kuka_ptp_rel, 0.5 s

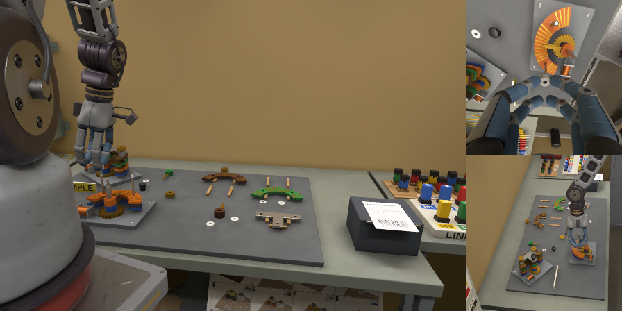R joints -30 32 120 25 29 163, 618 282 138, -9 19 -98, -91 -42 0, 13, tips 19 -13 147, 18 16 147, -18 10 145, -18 -10 145. Torso joints 498. Base. Camera 84 -312 388, 87 38 -31, 40 -92 1

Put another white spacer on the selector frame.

PTP_REL {A1 0.10, A2 1.06, A3 0.17, A4 0.97, A5 -1.09, A6 -1.20}
GRIP(0.6)
